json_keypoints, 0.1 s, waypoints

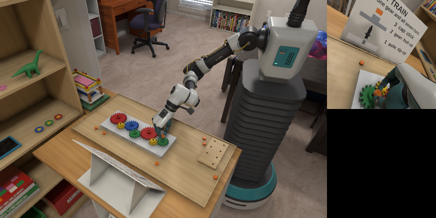R 454 -503 88, 0 -1 -100, 80 -60 1, 5, tips 15 31 124, 16 59 125, 7 45 63, -11 43 56, -22 42 51. Base. Camera 1167 -302 886, -73 -20 -65, -27 96 1
{"arm": {"points": [453.2, -502.3, 208.1, 443.6, -495.8, 88.0, 464.0, -510.9, 88.3], "thumb": [15.1, 31.3, 124.5], "index": [15.9, 58.6, 125.4], "middle": [6.8, 44.6, 63.1], "ring": [-10.5, 43.3, 55.7], "little": [-22.0, 41.8, 51.2]}, "base": [0.0, 0.0, 0.000]}

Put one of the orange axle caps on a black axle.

{"arm": {"points": [454.2, -502.5, 199.4, 446.7, -497.1, 79.3, 462.8, -509.0, 79.5], "thumb": [16.1, 42.8, 121.4], "index": [17.8, 47.7, 122.2], "middle": [6.8, 44.7, 63.1], "ring": [-10.3, 42.8, 55.8], "little": [-21.4, 41.3, 51.6]}, "base": [0.1, 0.7, 0.000]}
